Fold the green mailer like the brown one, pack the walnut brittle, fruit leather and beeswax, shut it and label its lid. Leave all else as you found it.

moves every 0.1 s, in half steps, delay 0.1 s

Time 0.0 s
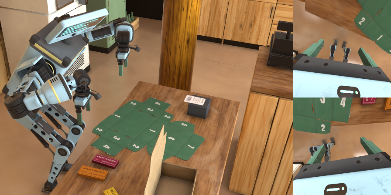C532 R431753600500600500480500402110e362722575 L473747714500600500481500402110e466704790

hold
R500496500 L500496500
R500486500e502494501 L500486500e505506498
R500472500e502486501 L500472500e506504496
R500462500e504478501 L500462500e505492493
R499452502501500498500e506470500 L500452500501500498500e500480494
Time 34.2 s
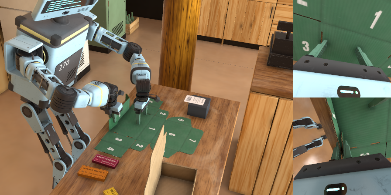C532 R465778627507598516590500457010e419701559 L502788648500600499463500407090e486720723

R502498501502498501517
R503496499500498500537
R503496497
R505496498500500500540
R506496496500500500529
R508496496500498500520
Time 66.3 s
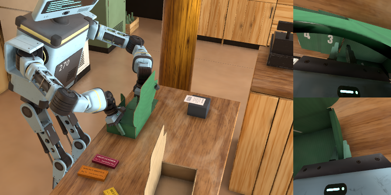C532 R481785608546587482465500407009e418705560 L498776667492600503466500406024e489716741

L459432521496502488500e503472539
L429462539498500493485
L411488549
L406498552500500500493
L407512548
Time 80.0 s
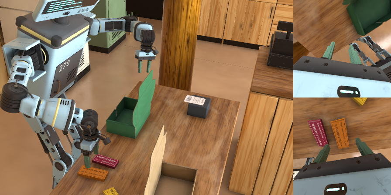C532 R448766536500600500472500404082e375687538 L504741700493598480411485458044e480697783

hold
hold
hold
R499532502500502500496
R499566504
R498580506
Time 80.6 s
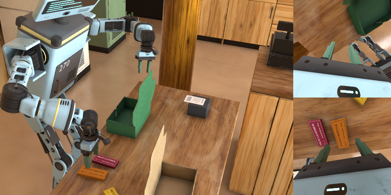C532 R448768536500600500472500404078e376688538 L504741700493598480411485458044e480697783

R501574504
R501564503
R501550503e517514506
R500526500501500498497
hold
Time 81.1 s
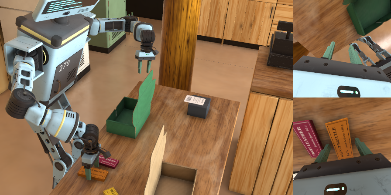C532 R448787537500600500472499404078e381695539 L504742700493598480411485458044e480697783

L500502500
R500500500500500500497
hold
R500500500500500500497
hold
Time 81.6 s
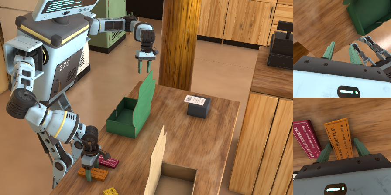C532 R448788536500600500472500404072e381695539 L504742700493598480411485458044e480697783

R500500500500500500497
hold
R500500500500500500497
hold
R500500500500500500497
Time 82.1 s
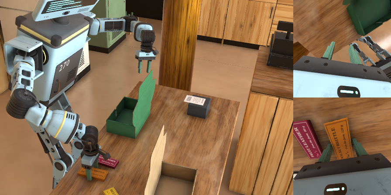C532 R448788537500600500472500404063e381695539 L504742700493598480411485458044e480697783

hold
R500500500500500500497
hold
R500502500500500500497
hold
R500500500500500500497
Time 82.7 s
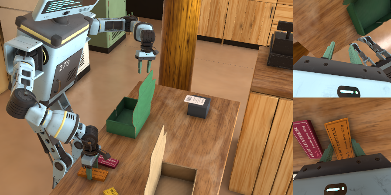C532 R448787537500600500472500404056e381695539 L504742700493598480411485458044e480697783

hold
R500500500500500500497
R500500500500500500497
R500500500500500500497
R500500500500500500497
R500500500500500500497
R500500500500500500497
R500500500500500500497
R500500500500500500497
R500500500500500500497
R500498500500500500497
R500498500500500500497
R502500501500500500497
R502500501500500500497
R500484500500500500497
R500458500
R500430500
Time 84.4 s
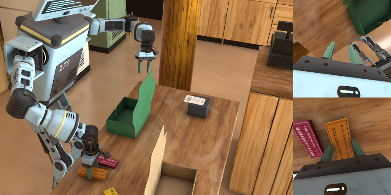C532 R448785537500600500472500404055e380695539 L504742700493598480411485458044e480697783

R500410500
R504404512e482464496
R513414534e496466499
R523440561499502502500e518478502
R532472583499502502497e536488506
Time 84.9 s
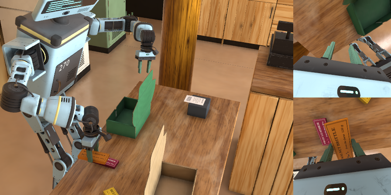C532 R450763542501600500471500404055e376687538 L504742700493598480411485458044e480697783

R536490595500500500497e554494510
R537498600502500501497e559496514
R535500599502502501497e562498517
R540496599501502498497e563496520
R536500597500500500497e569500526
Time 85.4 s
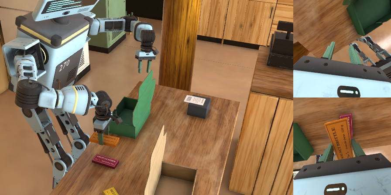C532 R460760567500600500470500405055e389684541 L504741700494598480411486458044e480697783

R537498600500500500497e572500531
R537496600500502500497e572498536
R535500599502502501497e573502540
R538498598e571502544
R538496598501500498497e571502550
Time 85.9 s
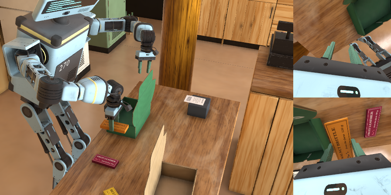C532 R470760594500600500469500405055e408685550 L504742700493598480411485458044e480697783

R536500597500502500497e569504556
R538496598e567502562
R537498600e565504567
R537500600500500500497e560506570
R536498597501502498497e556506575
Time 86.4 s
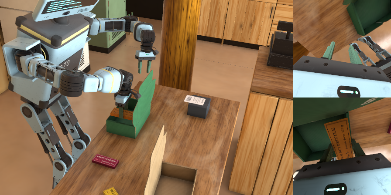C532 R480760620499600500468500405055e427685566 L504742700493598480411485458044e480697783

R536498597501502498497e553506580
R529496576
R513498536500500500497
R502500505500500500497
R499500497500500500497
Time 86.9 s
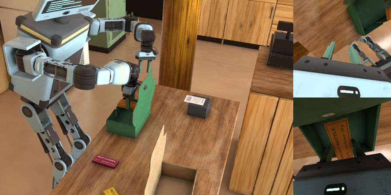C532 R487760638500600499467499406055e438687582 L504742700493598480411485458044e480697783

R501500498501500498497
R500498500501500498497
R500498500500500500497
R504518501500500500497
R508552501
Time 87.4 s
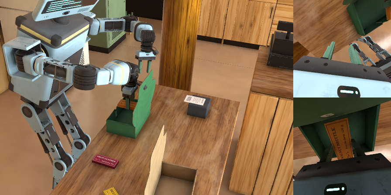C532 R487760638500600500467500406055e438687582 L504742700493598480411485458044e480697783

R508576501
R504580499
R502574501500500500497e504538514
R499566502500500500497e502532513
R499554502500500500497e500528511
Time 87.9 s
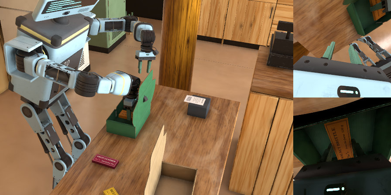C532 R488778638500600500467500406055e439697585 L504742700493598480411485458044e480697783

R500538500
R500522500500500500510
R500508500501500498508
hold
hold
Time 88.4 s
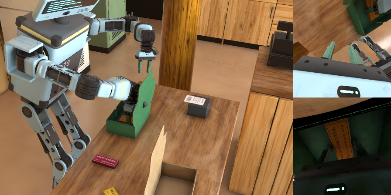C532 R488787638501600500467500406063e439702587 L504741700493598480411485458044e480697783

hold
hold
R498474499
R498430499
R497398497e497438478
R494390492499500502500e493432476
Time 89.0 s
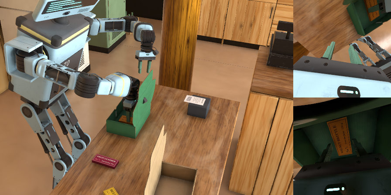C532 R488777638501600500467500406063e439699585 L504742700493598480411485458044e480697783

R486410468499500502503e482444460
R476454430e465468437
R471486403e451486421
R468498391500502500500e443492421
R466506391500502500503e437498425
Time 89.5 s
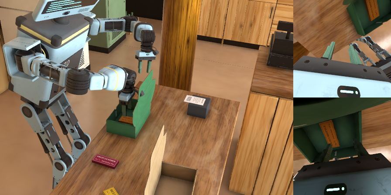C532 R482761622500600500467500406066e432687572 L504742700493598480411485458044e480697783

R467508393500502500500e435498433
R467510393e435500439
R466510391499502502500e433500443
R468506391499502502505e431500448
R469506394500502500500e433500455
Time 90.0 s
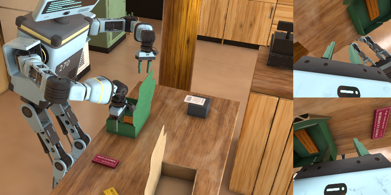C532 R473764593500600500465500406074e414686554 L504742700493598480411485458044e480697783

R467506393e433500462
R467508393498502499500e433502466
R467506393498504499504e438502472
R466510393e443506476
R476506417e457502483
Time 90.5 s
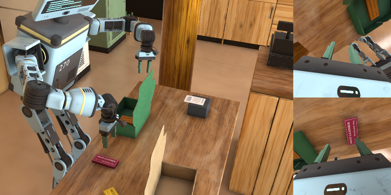C532 R464765565500600500463500407078e396687543 L504742700493598480411485458044e480697783

R489502460
hold
R502498501
hold
R497518501500500500497
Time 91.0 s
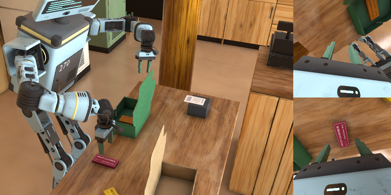C532 R462766556500600500463500407078e390687541 L504742700493598480411485458044e480697783

R496548505500502500497
R496570505500502500497
R496578505
R497570503
R497558501
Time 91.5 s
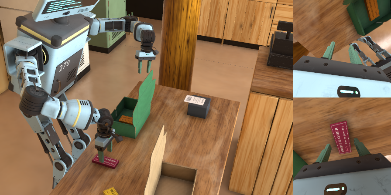C532 R461781557500600500462500407072e392693542 L504742700493598480411485458044e480697783

R498538499e513512507
R500516500
hold
hold
R500500500500500500497
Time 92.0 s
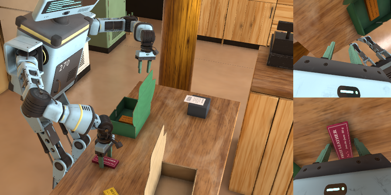C532 R461787557500600500462500407072e395696543 L504742700493598480411485458044e480697783

hold
R500500500500500500497
hold
R500500500500500500497
hold
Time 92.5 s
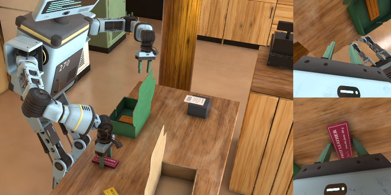C532 R461787557500600500462500407063e395696543 L504742700493598480411485458044e480697783

R500500500500500500497
hold
R500500500500500500497
hold
R500500500500500500497
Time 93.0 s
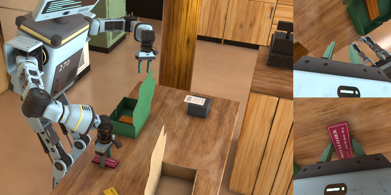C532 R461787557500600500462500407057e395696543 L504742700493598480411485458044e480697783

hold
R500500500500500500497
hold
R500500500500500500497
hold
R500500500500500500497
R500500500500500500497
R500500500500500500497
R500500500500500500497
R500500500500500500497
R500484500500500500497
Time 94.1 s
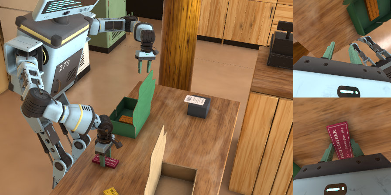C532 R461787557500600500462500407051e395696543 L504742700493598480411485458044e480697783

R500456500500500500497
R500426500500500500497
R500404500500500500497
R507402515500500500497
R516418546499500502497e513462505
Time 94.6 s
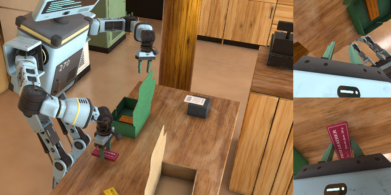C532 R460773557501600500462500408051e391690541 L504742700493598480411485458044e480697783

R525448574501500503497e538472513
R533474594500498500497e554486521
R532496602500498500497e564498529
R535496606500498500497e568498535
R535498606502498501497e571500540
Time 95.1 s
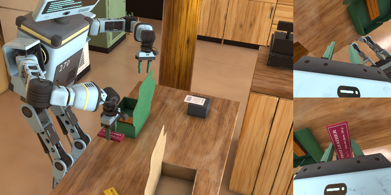C532 R467761577500600499463500407051e401685545 L504742700493598480411485458044e480697783

R533500605502498501497e571502546
R535498606500498500497e571500552
R533498605500498500497e569502556
R533500607500498500497e567506562
R536496604501498498497e563504567
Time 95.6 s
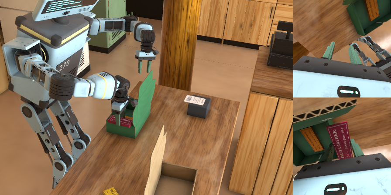C532 R477761605500600500465499407051e420685559 L504742700493598480411485458044e480697783

R535496606501498498497e561504572
R533500605502498501497e560508578
R535498606500498500497e554506582
R536496604500498500497e548506587
R533498605e544510592
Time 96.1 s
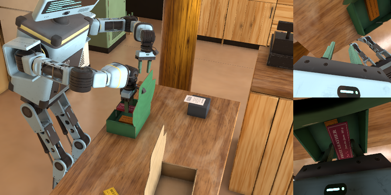C532 R487760633500600500466500406051e436686579 L504742700493598480411485458044e480697783

R535498606501498498497e538510596
R527498581501498498497e527508575
R511498540501500498497
R502500507500500500497
R501498498500500500497
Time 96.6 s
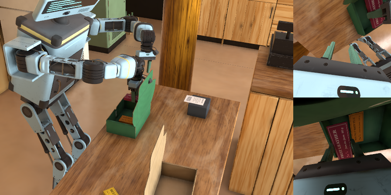C532 R494760656500600500467499406051e445689599 L504742701493598480411485458044e481697783

R501500498501500498497
R500500500501500498497
R498500499500500500497
R501518498500500500497
R503552499500500500497
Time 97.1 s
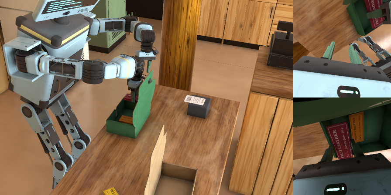C532 R494760655500600500467500406051e445689599 L504742700493598480411485458044e480697783

R502576501
R501580503
R500576500e498540516
R500566500e497534516
R500552500500500500497e498528512
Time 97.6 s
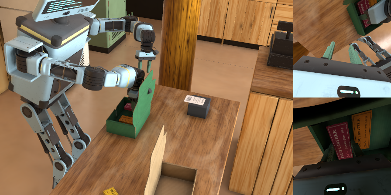C532 R494778655500600500467500406051e445699602 L504742700493598480411485458044e480697783

R498538499500500500497e497522508
R500524500500500500510e499514504
R502506501501500498508e499502502
hold
R500498500500500500500
